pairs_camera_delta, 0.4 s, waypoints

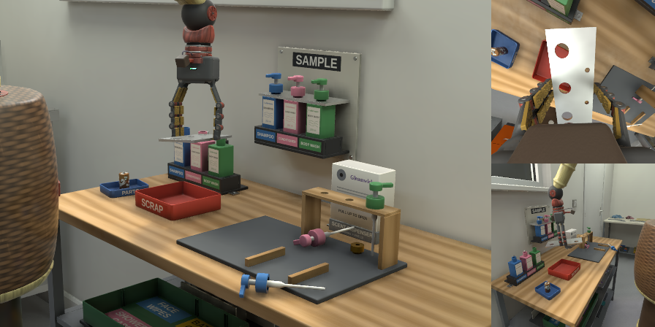R -115 -73 1687, -2 99 10, 94 6 -35, 87. Base. Camera 517, 1 -97 -23

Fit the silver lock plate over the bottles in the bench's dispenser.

position x=-8 y=-36 z=+91 rotation rx=+3.2 ry=-29.7 rz=-4.2 grip=-8 | base forward=+0 left=+0 turn_left=+0.0
